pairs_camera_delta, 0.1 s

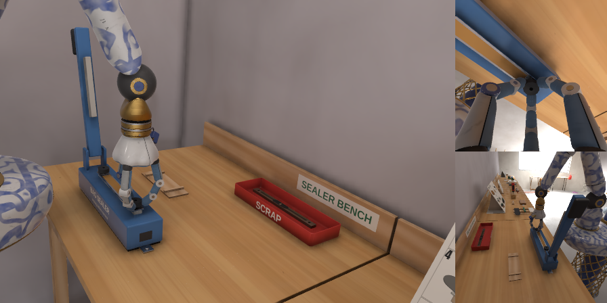R -196 103 860, -9 94 33, 73 29 -62, 22, tips 0 -19 146, 17 10 146, -16 10 146. Base. Camera 490, 9 -94 -33

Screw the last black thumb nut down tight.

position x=+0 y=-1 z=+0 rotation rx=-2.8 ry=+25.3 rz=+9.0 grip=-15 thumb thumb_x=+0 thumb_y=+8 thumb_z=-3 index index_x=-10 index_y=-5 index_z=-5 middle middle_x=+9 middle_y=-9 middle_z=-5 | base forward=+0 left=+0 turn_left=+0.0
